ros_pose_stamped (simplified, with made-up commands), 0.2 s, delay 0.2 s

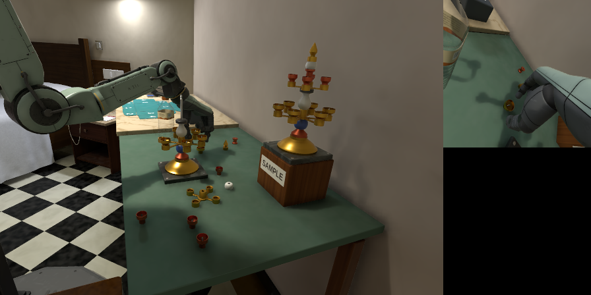R 489 360 56, 9 -15 -98, 82 57 -1, 30, tips 19 22 148, 20 90 150, 8 52 90, -13 49 79. Base. Camera 493 -496 366, 9 93 -37, 100 -8 5
pose: {position: {x: 0.4895, y: 0.3605, z: 0.0562}, orientation: {x: 0.461, y: 0.883, z: -0.045, w: 0.076}}
gripper: {position: 0.0295}
thumb: {thumb_x: 0.0191, thumb_y: 0.0224, thumb_z: 0.1485}
index: {index_x: 0.0198, index_y: 0.0899, index_z: 0.1502}
middle: {middle_x: 0.0077, middle_y: 0.0521, middle_z: 0.0898}
ring: {ring_x: -0.0134, ring_y: 0.0486, ring_z: 0.0793}
base: {forward: 0.0000, left: 0.0000, turn_left: 0.000}

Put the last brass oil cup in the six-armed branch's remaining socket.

pose: {position: {x: 0.4919, y: 0.3604, z: 0.0521}, orientation: {x: 0.460, y: 0.884, z: -0.039, w: 0.077}}
gripper: {position: 0.0297}
thumb: {thumb_x: 0.0192, thumb_y: 0.0222, thumb_z: 0.1485}
index: {index_x: 0.0195, index_y: 0.0895, index_z: 0.1501}
middle: {middle_x: 0.0076, middle_y: 0.0521, middle_z: 0.0899}
ring: {ring_x: -0.0135, ring_y: 0.0489, ring_z: 0.0795}
